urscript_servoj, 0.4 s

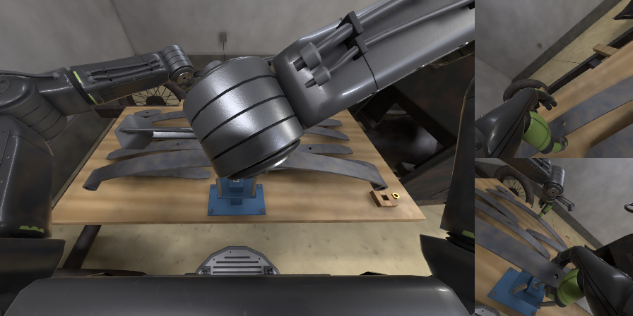R joints 127 13 -86 131 91 -96 118, 299 4 203, 4 -3 -100, 100 -1 4, 26, tips 16 26 123, 24 69 125, 6 65 124, -10 43 56, -22 42 51. L joints 100 31 -98 83 64 -65 61, 634 135 110, 5 0 -100, -100 -2 -5, 63, tips 15 -8 124, 24 -86 125, 6 -86 125, -10 -40 66, -21 -39 60. Torso joints 306. Base. Head 0 52. Camera 98 1 468, 61 0 -79, 0 -100 0
servoj([2.2175, 0.2286, -1.5025, 2.2895, 1.5946, -1.6737, 2.0530]) # right
rq_move(187) # right
set_thumb([0.016, 0.026, 0.123]) # right
set_index([0.024, 0.069, 0.125]) # right
set_middle([0.006, 0.065, 0.124]) # right
set_ring([-0.010, 0.043, 0.056]) # right
set_little([-0.022, 0.042, 0.051]) # right
servoj([1.7385, 0.5356, -1.7115, 1.4485, 1.1209, -1.1396, 1.0666]) # left
rq_move(87) # left
set_thumb([0.015, -0.008, 0.124]) # left
set_index([0.024, -0.086, 0.125]) # left
set_middle([0.006, -0.086, 0.125]) # left
set_ring([-0.010, -0.040, 0.066]) # left
set_little([-0.021, -0.039, 0.060]) # left
set_torso([0.306])
set_base([0.000, 0.000, 0.0000])
set_head([-0.0035, 0.9080])

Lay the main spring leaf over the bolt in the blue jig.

servoj([2.2108, 0.2074, -1.5107, 2.2968, 1.5875, -1.6742, 2.0763]) # right
rq_move(227) # right
set_thumb([0.018, 0.047, 0.117]) # right
set_index([0.023, 0.056, 0.122]) # right
set_middle([0.005, 0.059, 0.122]) # right
set_ring([-0.011, 0.042, 0.056]) # right
servoj([1.7383, 0.5360, -1.7116, 1.4499, 1.1202, -1.1394, 1.0676]) # left
set_index([0.023, -0.086, 0.125]) # left
set_ring([-0.010, -0.040, 0.065]) # left
set_base([0.000, 0.000, -0.0001])
